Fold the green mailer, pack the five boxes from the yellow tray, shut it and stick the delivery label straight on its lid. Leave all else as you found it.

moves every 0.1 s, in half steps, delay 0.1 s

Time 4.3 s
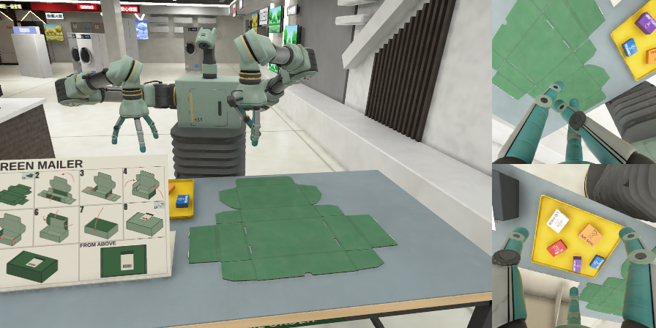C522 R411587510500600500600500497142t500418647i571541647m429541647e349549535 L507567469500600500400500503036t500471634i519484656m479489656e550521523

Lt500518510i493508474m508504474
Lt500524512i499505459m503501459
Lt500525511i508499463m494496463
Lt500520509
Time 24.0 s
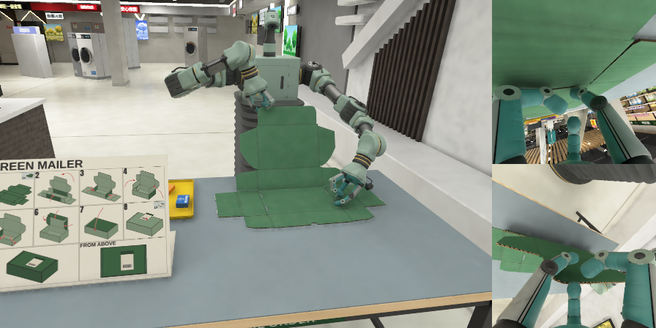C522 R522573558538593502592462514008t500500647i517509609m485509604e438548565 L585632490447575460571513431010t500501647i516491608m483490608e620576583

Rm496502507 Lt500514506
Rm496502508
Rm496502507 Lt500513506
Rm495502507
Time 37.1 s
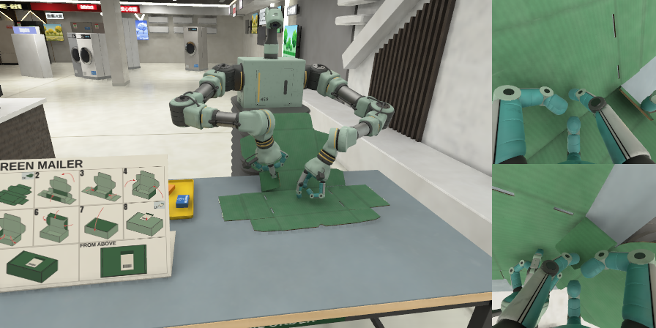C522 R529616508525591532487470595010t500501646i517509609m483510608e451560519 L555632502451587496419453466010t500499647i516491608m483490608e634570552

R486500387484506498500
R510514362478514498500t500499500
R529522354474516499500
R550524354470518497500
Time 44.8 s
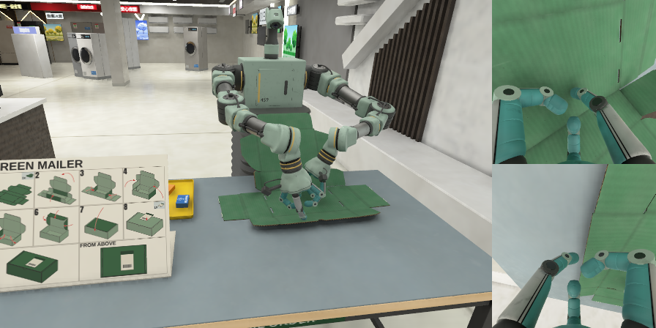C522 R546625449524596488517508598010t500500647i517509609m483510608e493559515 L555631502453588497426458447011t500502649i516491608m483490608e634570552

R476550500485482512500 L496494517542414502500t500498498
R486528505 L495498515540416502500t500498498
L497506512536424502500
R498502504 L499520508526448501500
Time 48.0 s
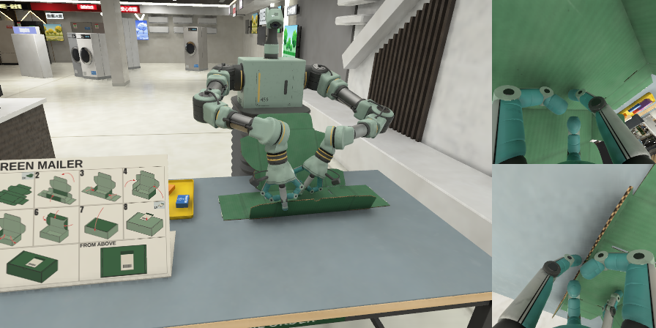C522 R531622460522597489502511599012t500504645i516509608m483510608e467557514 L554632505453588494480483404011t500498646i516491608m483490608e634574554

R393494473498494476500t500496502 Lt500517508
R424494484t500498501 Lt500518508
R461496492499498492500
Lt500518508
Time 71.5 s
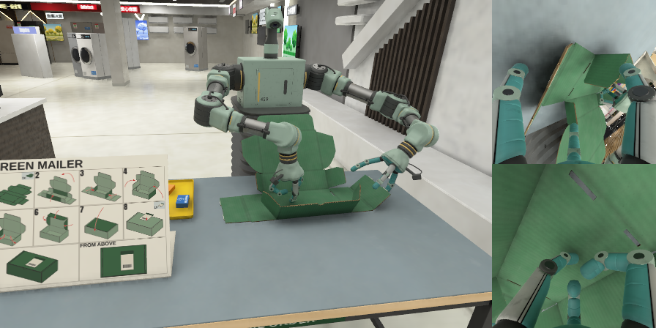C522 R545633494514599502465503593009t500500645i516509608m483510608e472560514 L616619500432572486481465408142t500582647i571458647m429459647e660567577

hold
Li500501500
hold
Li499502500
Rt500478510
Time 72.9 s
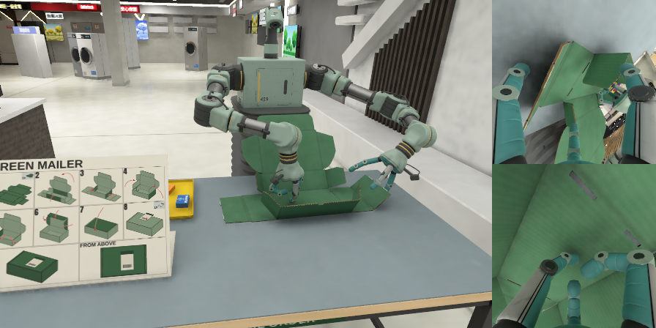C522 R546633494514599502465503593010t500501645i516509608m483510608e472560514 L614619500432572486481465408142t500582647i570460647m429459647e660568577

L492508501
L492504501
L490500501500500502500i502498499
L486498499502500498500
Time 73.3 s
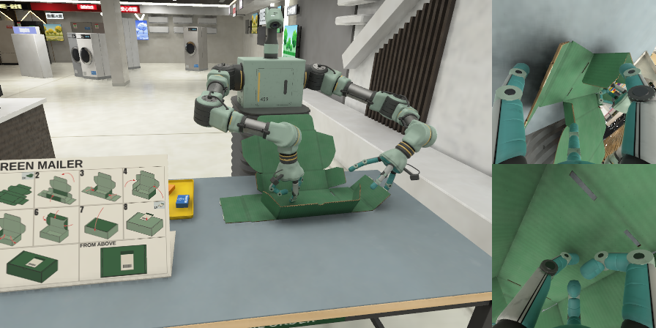C522 R546633494514599502465503593010t500501645i516509608m483510608e472560514 L613619500432572486481465408142t500582647i572459647m429459647e660568577

L482494500503500492500
Rt500477511 L478490498504500481500i500499499
L472486497505500473500
L467486493508500463500i499501500
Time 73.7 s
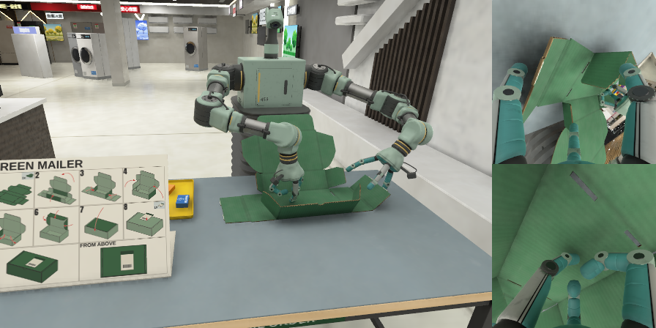C522 R546632493514599502465503593011t500502646i516509608m483510608e472559514 L610618500439578488478469408142t500582647i572458646m429459647e659565575

L463488494510500457500
Rt500475510 L461488492509500453500
L459486490509500451500
L455486491509500451500i499501501
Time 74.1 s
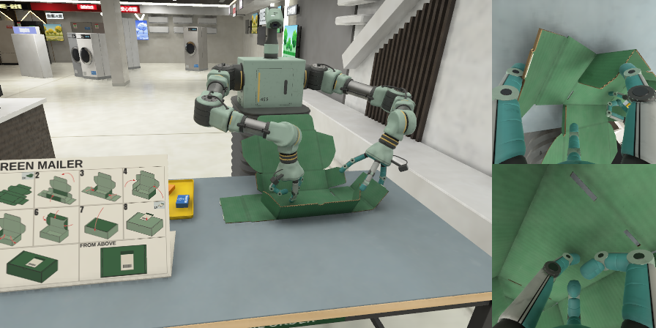C522 R546632494514599502465503593011t500502646i516509608m483510608e472559514 L605617498461592493471480406142t500582647i572459646m429459647e655558567

L453486491509500453500
L451486491508500461500i498501501
L453486491507500469500
Rt500475509 L453488491504500476500
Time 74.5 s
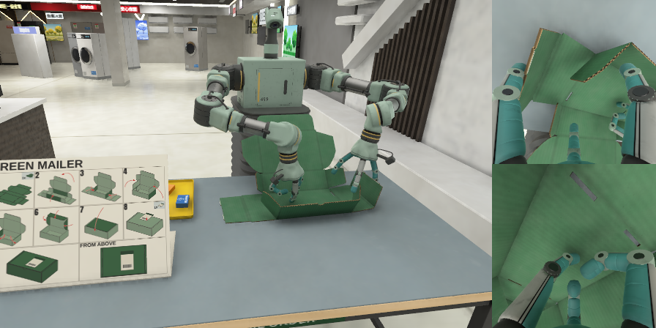C522 R546632494514599502465503593011t500502647i516509608m483510608e472559514 L597615497485599497468492406142t500582647i571459647m429459647e646550557

L455490491502500482500
L467492493
Rt500475509 L481496496501500494500
Rt500474509
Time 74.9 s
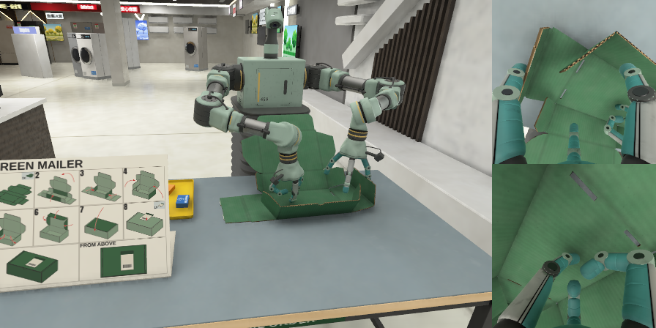C522 R546632494514599502465503593010t500502646i516509608m483510608e472559514 L592614496493600498468496405142t500582647i571459646m429459647e640548551

L498498500
Rt500476509
hold
L519484504499500512500i498501501
L547458509495500533500
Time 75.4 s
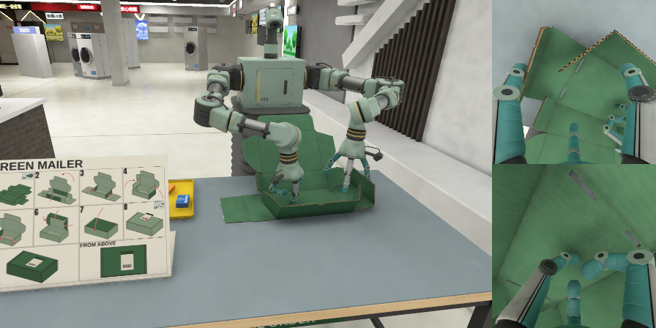C522 R546633494514599502465503593010t500501645i516509608m483510608e472560514 L592613496493600498468496405142t500582647i572459646m429459647e640547552

Rt500477510 L584448516491500551500
Rt500478510 L613462523488500562500
L625498525487500568500i498501500
L623530524485500574500i500500499
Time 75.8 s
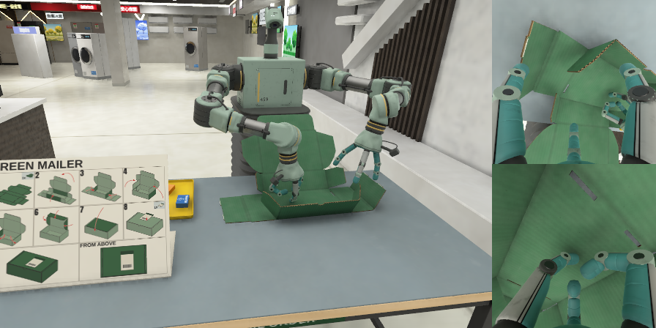C522 R546633494514599502465503593010t500501645i516509608m483510608e472560514 L605606499465594494470483406142t500582647i570459647m429459647e657552568

R500514500 L586554515484500576500i501499499
R501496494 L526566503483500572500
R506466481500502502500 L475558494488498560500
R510428465496504502500 L449536491492498539500i501500500
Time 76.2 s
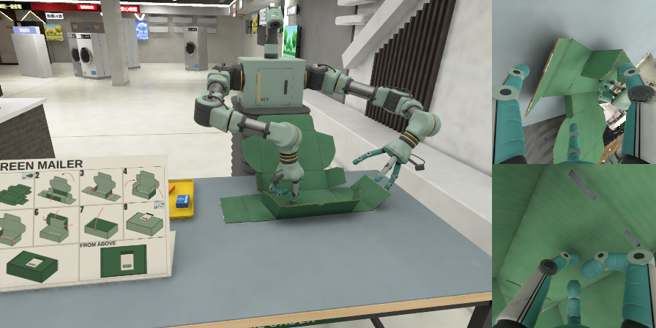C522 R546632493514599502465503593014t500493649i516509608m483510608e473558514 L616615500429569487482464408142t500582647i570459646m429459647e660567578

R513400450490510505500t500486504 L453512493496498521500
R516380440482518506500t500510497 L470500501497500508500
R519382434477524510500t500519494
R521386428473526513500t500520493 Li503498499
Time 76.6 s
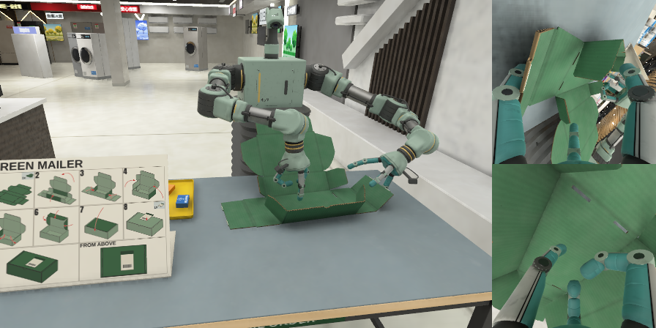C522 R549616484510599495471507595020t500483654i516509608m483510608e478546513 L610617499421559484488460409142t500582647i569460647m429459647e659571578

R516408438477522510500t500512495
R508444461t500505497
R500476484494506503500 Li503497499
Li504497498
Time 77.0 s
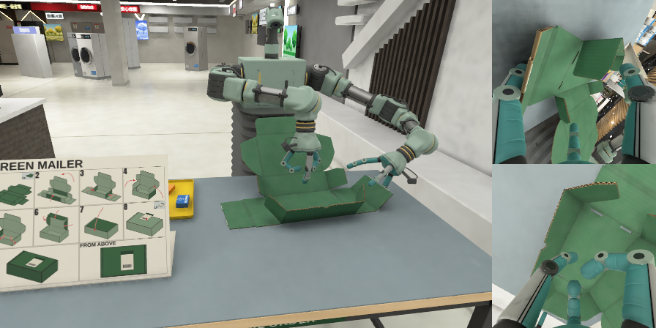C522 R551602474504599483481517597009t500500647i516509608m483510608e485537513 L610617499420559484488459409142t500582647i569461648m429459647e659571578

Li504497498
Li504497498
hold
Li504496498
R496498504 Li505496498
hold
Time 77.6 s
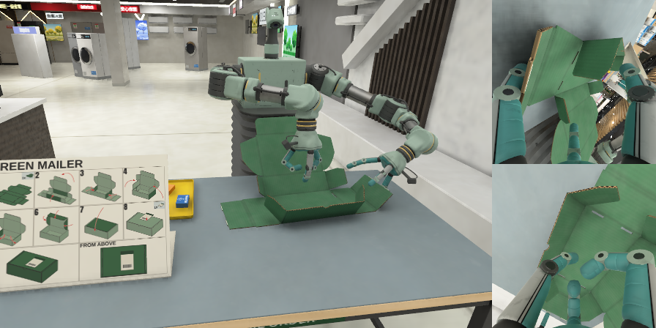C522 R551602474503598483481517597009t500500647i516509608m483510608e485537513 L610617499421559484488459409142t500582647i570460647m429459647e659571578

Li505496497
R496498502
hold
Li506496497
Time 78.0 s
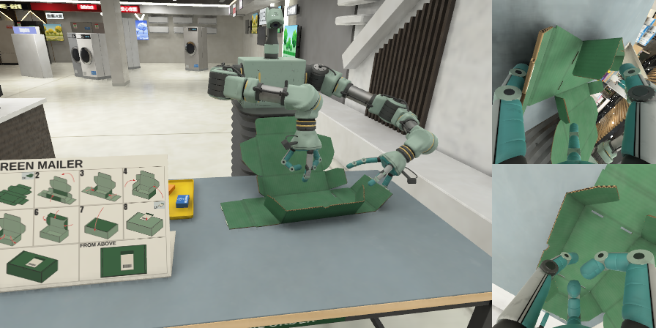C522 R551602474503598483481517597009t500500647i516509608m483510608e485537513 L610617499421559484488459410142t500582647i570460647m429459647e659571578

hold
Ri501500501
Rt500488504i503502511m497502511
Rt500462509i518510532m483510531 Li506495496
Rt500436505i540523538m460523538
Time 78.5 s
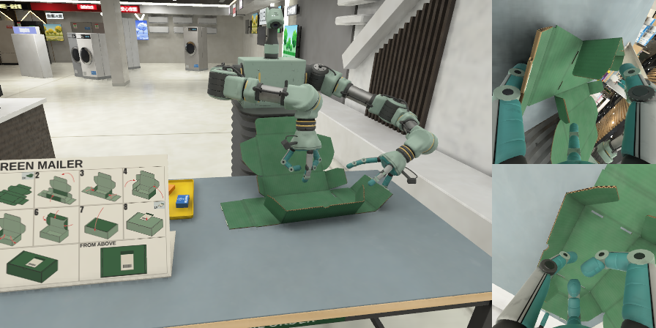C522 R551602474503598483481517597024t500486651i520512621m480512621e485537513 L610617499420559484488459410142t500582647i570460647m429459647e659571578

Rt500438498i549528526m452528526
Rt500454491i535520509m465520509
Ri520512499m480511499 Li507495497
Rt500490496
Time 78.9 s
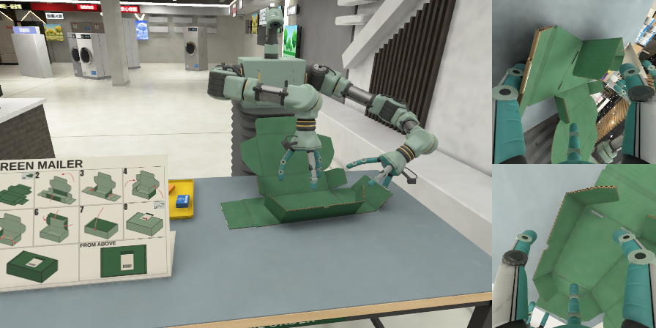C522 R551602474503598483481517597139t500421648i567539648m433539648e485537513 L610617499420558484488459410142t500582647i570459646m429459647e659571578

hold
R498500500t500505500i497498500m503498500
R502510496498498500500t500515500i490494500m510494500
R505520491496496498500t500513500m510494500
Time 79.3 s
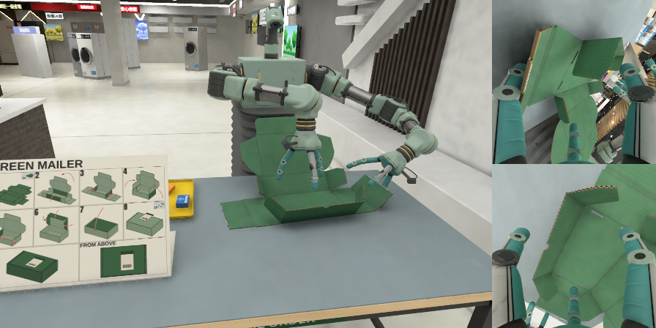C522 R551602474503598483481518597136t500425647i566538647m434538647e485537513 L610617499420559484488459410142t500582647i571459647m429459647e659571578

R507528487496494498500t500509499i492495499m509495499
R507532485494494499500t500505499i491495499m509495499 Li507495496
R506534483494494499500t500504500i491495500m510495500
R507532485494494499500t500505500i490494500m511494500
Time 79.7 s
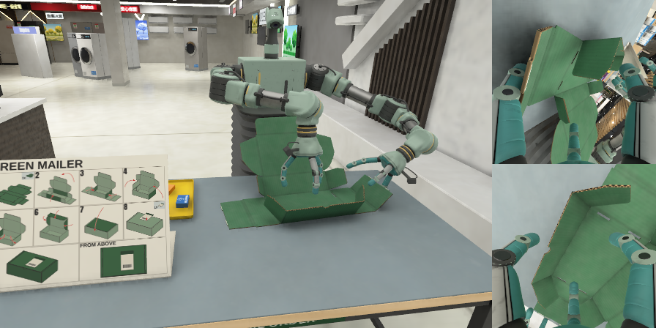C522 R553608471504598480478521595111t500436647i555532647m446531646e486541513 L610617499420559484488459410142t500582647i570459647m429459647e659571578

R505532487494496499500t500506500i490494500m505497500
R503532492494498499500t500507500i496498500m504497500 Li508495496
R502532496494500499500t500508500i496498500m503498500
R502532496494500499500t500499500i496498500m504498500
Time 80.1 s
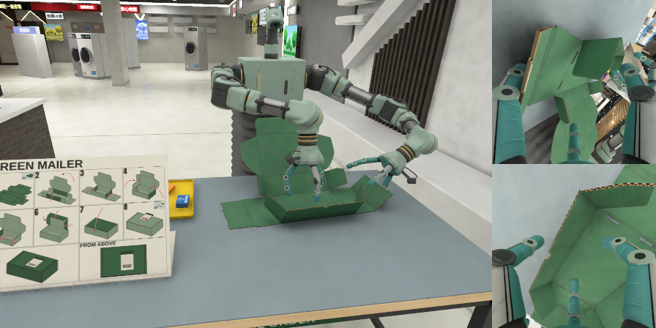C522 R554614469505597477476524594094t500443647i547527647m453527647e487545513 L610617499420559484488459410142t500582647i571459647m429459647e659571578

R500534496494500499500t500509500i481489498m518490498
R500532496t500502500i499499500m501500500
R498530498496500498500t500504500 Li508494496
R498528500496500496500
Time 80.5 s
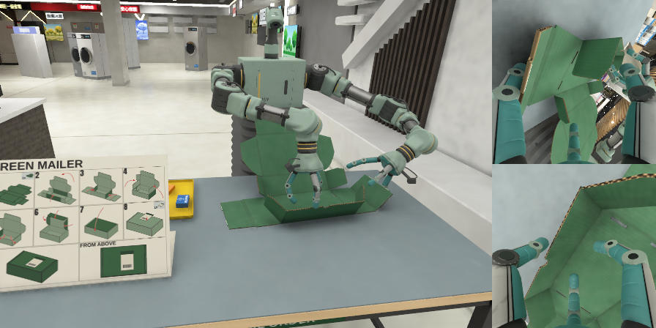C522 R554620468506596474476527593082t500448647i541523647m459524647e488549513 L610617499420558484488459410142t500582647i571459647m429459647e659571578

R498526500496500496500m496502500
R498524502496500498500i502501500
R498524502496500498500 Li508494495
R498524502496500500500
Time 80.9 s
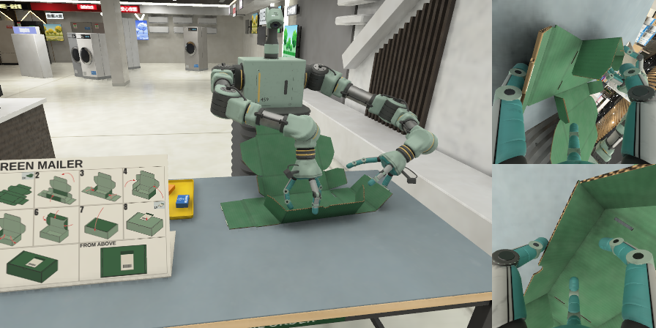C522 R554624468507596472477529593088t500448647i545526647m455526647e487553514 L610617499420559484488459410142t500582647i571459647m429459647e659571578

R498524504496500498500
R496524504
R497522506
R496522504 Li508494495
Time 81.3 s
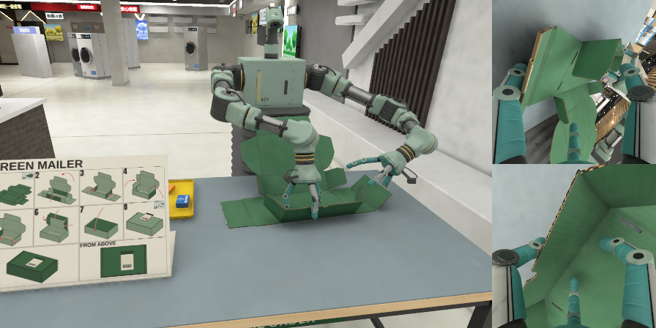C522 R554629468508595470477531592088t500447647i545526647m455526647e486556514 L610617499420558484488459410142t500582647i571459647m429459647e659571578

R497522506
R497522506
R497520506
Rt500501500 Li508494495
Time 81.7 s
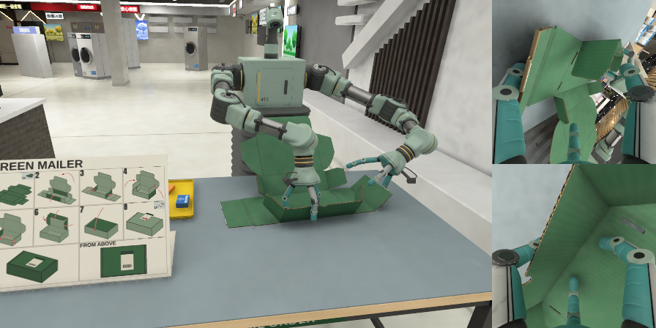C522 R554630469508595470477531592087t500447647i546524646m455524646e487557514 L610617499420558484488459410142t500582647i572459646m429459647e659572578

Ri500503501m499503501
Ri499504501 Li507494496
Ri499505501m499504501
Rm499505501
Ri499506501 L485506495502498500500
Rm499506502 L462506486500492502500
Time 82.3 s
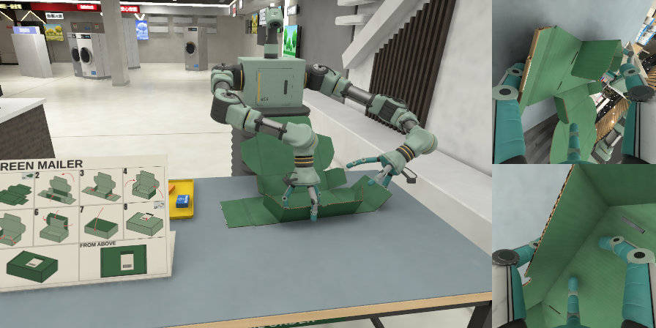C522 R554630469508595470477531592087t500448647i546524646m455524646e487557514 L610617499420558484488459410142t500582647i572459646m429459647e659572578

Ri499507502 L446506481500492504500
L438508484500494504500i505497498
Rm497506501 L446506487i504498498
Ri498507501m497507501 L455504493i503500499
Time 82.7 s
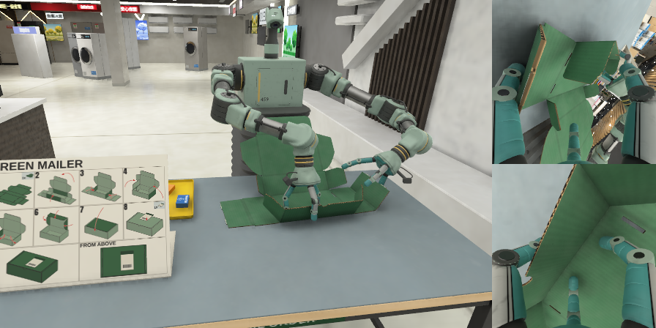C522 R554630469508595470476531592087t500448647i546524647m456524647e487557514 L603616496421559480492459409142t500582647i575454644m429459647e658572576

Ri498508501 L461496496
L468486497i496505504
Rm496507501 L472472497499502512500i491508507
Rm496507500 L472458497496502517500i485511510
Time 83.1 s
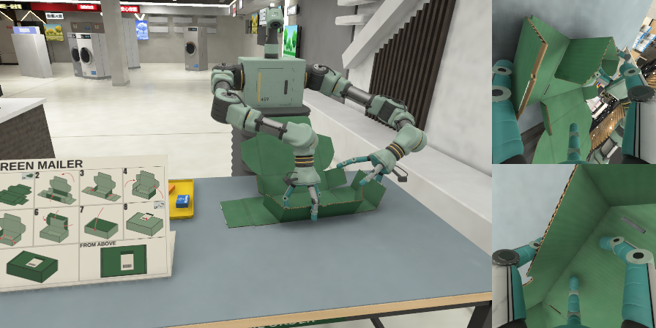C522 R554630468508595470476531592087t500448647i546525647m456525647e487557514 L600615495422560481492460409142t500582647i586449637m429459647e657572575

Ri497508500m496507500 L474456499496502517500i480515513
Li475518515
Rm494507500 Li471520516
Li468522516
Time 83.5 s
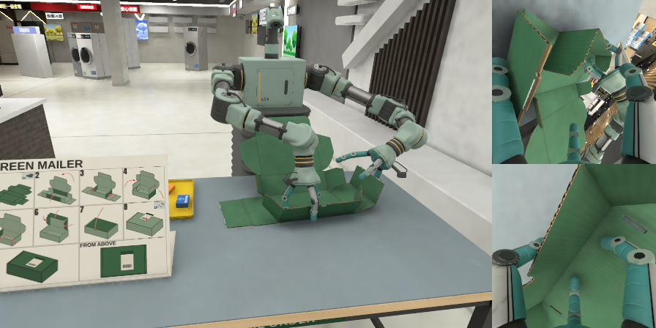C522 R554630468507595470476531592088t500448647i548526647m458526646e487557514 L598609495420556480494459409142t500582647i587449637m429459647e658571576

Ri494507501m493506501 Li469520512
Rm493506501 Li481511505
Rm493506501 Li489506502
Ri495506501 Li495502501
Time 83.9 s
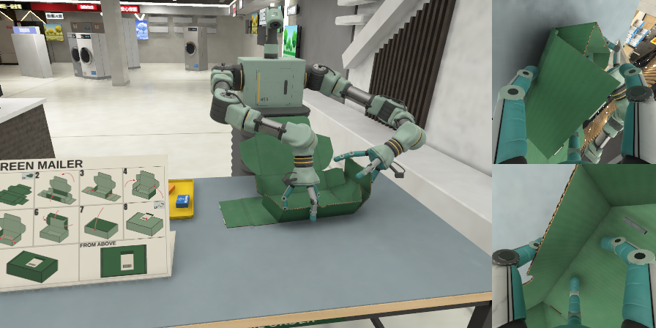C522 R553630468507595470476531592088t500448647i546526647m456526646e487556514 L596609495418554480494458409138t500582647i559468651m429459647e657572575

Rm492506501 Li499500500
R501522508i494506501 L496496504496502500500i502498500
R501524508 L494500523476512498500i504496499
R501526508m491506501 L493506545453524497500i504495499
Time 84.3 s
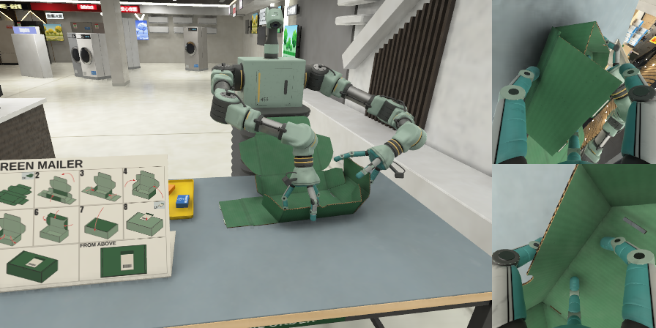C522 R553630468507595470476531592088t500448647i546526647m456526646e487556514 L596609495418553480493456410140t500582647i561467650m429459647e658573577

Ri494506500 L492510561435532495500i504495498
Ri493506500 L493512567427536495500i503496499
Rm490506500 L493516569425536496500i502497499
L493522569426534500500i500499499
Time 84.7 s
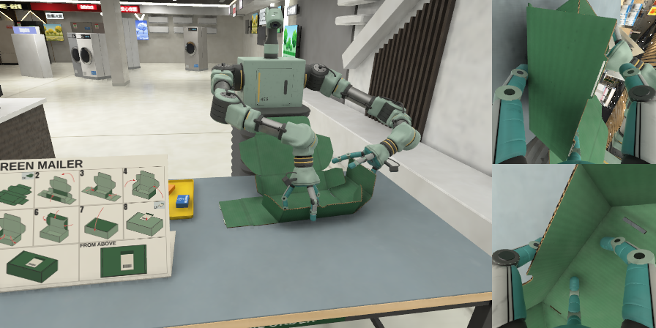C522 R553630468507595470476531592088t500448647i546526646m456526646e487557514 L595610505415548477477428435142t500582647i570459647m429459647e662578588

L493528569426532502500i498500500
R503526508i493506501m490506501 L489530565426528506500
L467520550438510506500i497503502
Ri492506501 L445508528455492509500
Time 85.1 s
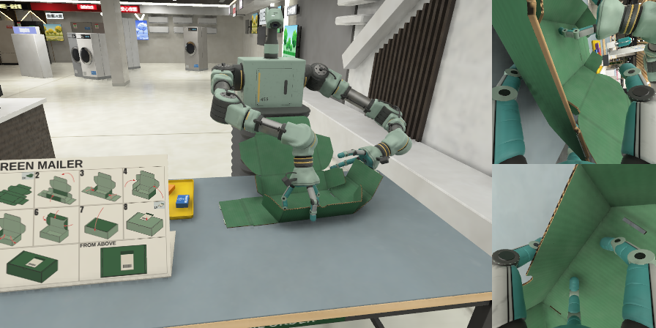C522 R553630468507595470476531592088t500448647i546526646m456526646e487557514 L594615516411536474470408476142t500582647i572456645m429459647e663585601

Rm489506501 L443498498475482509500i497504502
L457494472487484509500i495506503
L479496452495490509500
Rm488507501 L494500442497496508500i495506503
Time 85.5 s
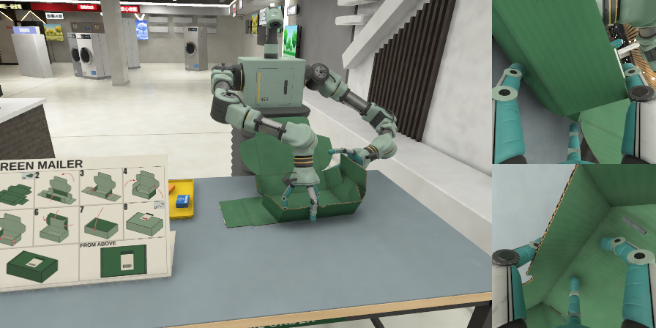C522 R553630468507595470476531592088t500448647i546526646m456526646e487557514 L586615516412527461475404489142t500582647i571457646m429459647e661591604

Ri492506501 L504502437497500506500i497506502
Rt500499500 L506502439497502506500i498506502
Ri491506501 L503500453m503501501
Li500505501
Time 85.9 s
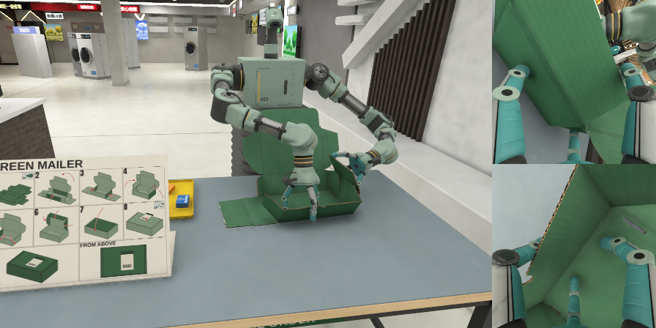C522 R553630468507595470476531592088t500448647i546526647m456526646e487557514 L587615506412523460479403490142t500583646i569459647m426458645e657594597

Rm487507501 Lm505501502
Li501504501m505501502
hold
Rt500501500i491505500m487507500 Li501503500m506501502
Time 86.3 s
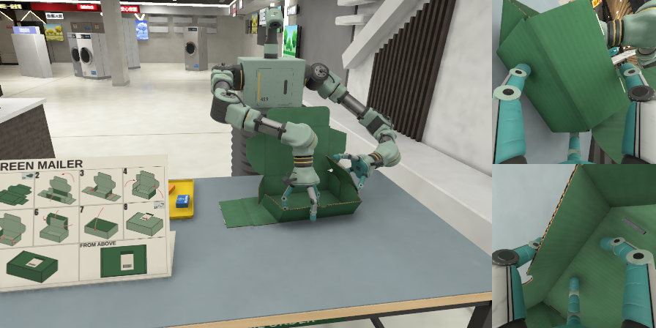C522 R553630468507595470476531592088t500447647i545526647m456526647e487557514 L587616505411523460479403490142t500582647i570460648m427459646e656594596

Rt500522500 Li501502500
Rt500512504 Lm507501503
Rt500509505
Rt500510504
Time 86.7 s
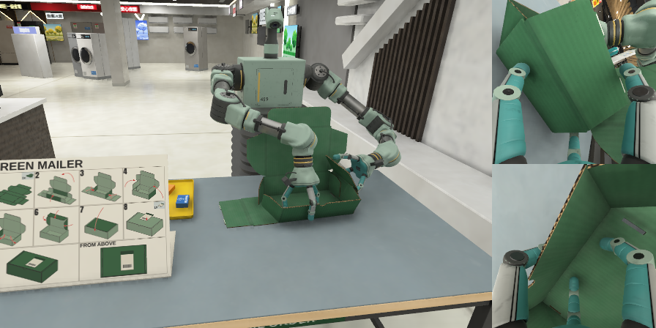C522 R553630468508595470476531592080t500460650i545526647m455526647e487557514 L587616505411523460479403490142t500582647i571460647m428459646e656594596

Rt500510503 Li500501500
Rt500513502
Rt500518499 Lm506501502
Rt500522495
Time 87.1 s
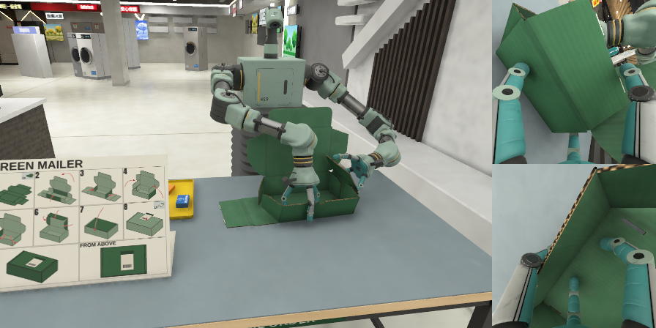C522 R553630468508595470476530592071t500474653i545526647m455526647e487557514 L587615505411523460479403490142t500582647i571460647m429459647e656594596

Li500501500
hold
Lm505502501
Li500501500m504502501
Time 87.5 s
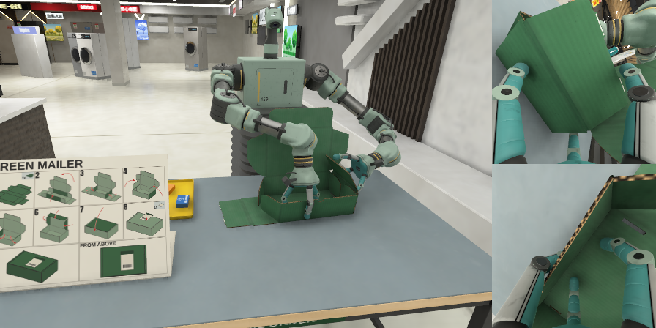C522 R553630468508595471476530592061t500489649i545527647m455526647e487557514 L587615505411523460479403490142t500582647i571460646m430459647e656594596

hold
hold
Rt500515489 Li500500501
Rt500517487
Rt500519485 Li499500501m503501502
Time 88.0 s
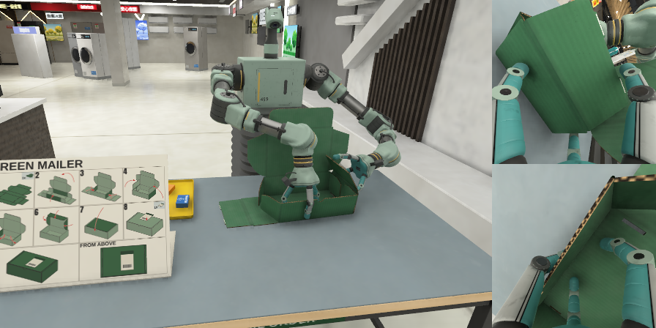C522 R553630468508595471476530592059t500492646i545527646m455527647e487557514 L587616505411523460479403490142t500582647i572459646m430459646e656594596

Rt500519483
Rt500520485
Rt500520487
Li498501500
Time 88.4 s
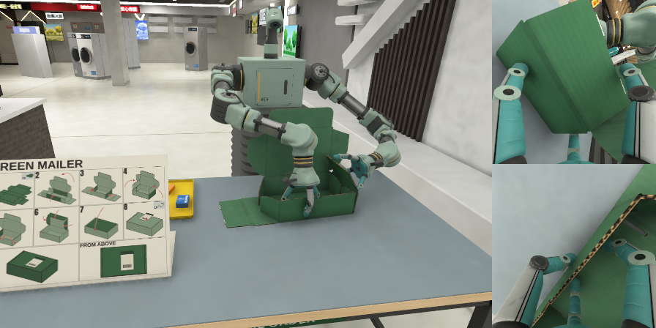C522 R553630467508595471476530592058t500497642i545530646m455529646e487557514 L587615504411523460479403491142t500582647i572459647m428459647e656594596

hold
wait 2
Lt500497499i498502501
Lt500491502
Lt500471507
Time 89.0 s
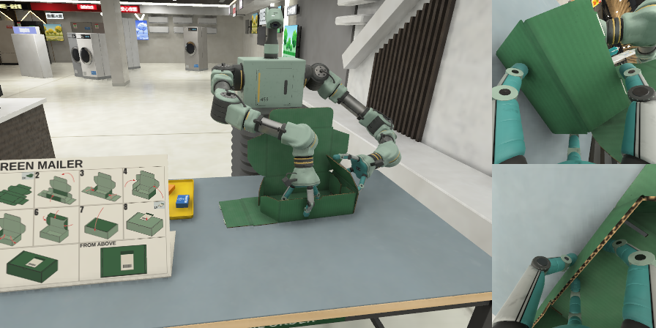C522 R553630467507595471476530592058t500498643i544530646m455530646e487556514 L587616504411523460479403491142t500580646i572459646m428459647e656594596

Lt500471506
Lt500471504
Lt500471500
Lt500471498
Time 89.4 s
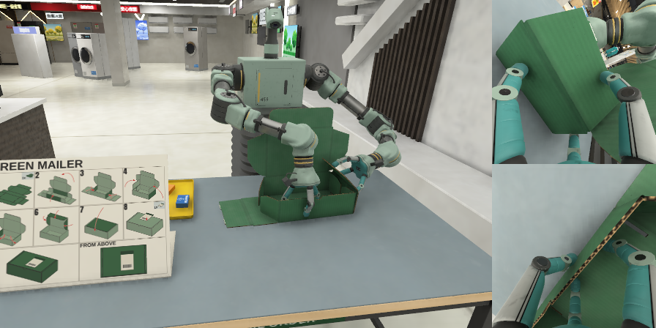C522 R553630467507595471476530592058t500498643i544530646m455530646e487556514 L587615504411523460480403491126t500548653i572459646m428459647e656594596

Lt500471495
Lt500472492
hold
hold
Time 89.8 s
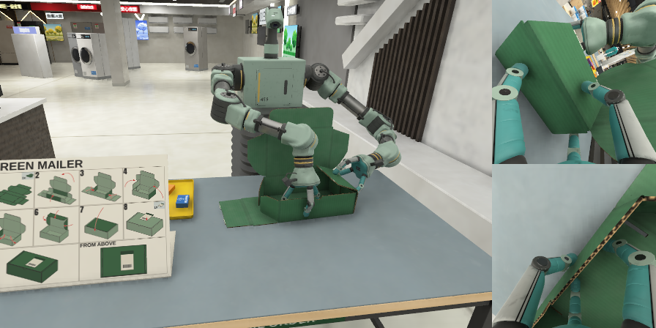C522 R553630467507595471476530592058t500498643i544531646m454530646e487556514 L587615504411522460480403491105t500516649i572458646m428458647e656594596

Lt500498496
Lt500501497
Lt500503496
Lt500498495
